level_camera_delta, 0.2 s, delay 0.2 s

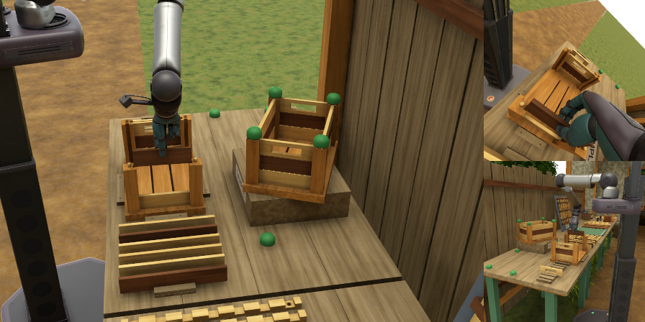R -213 774 1362, 2 98 -18, -20 18 96, 5, tips 15 36 124, 24 57 125, 7 56 125, -10 43 56, -22 42 51. Base. Camera 977, 0 51 86, 100 -1 0

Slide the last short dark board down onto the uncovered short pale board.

R500511494520500503495t501519493i498493498m499489494r500499500l501499501 B500500500
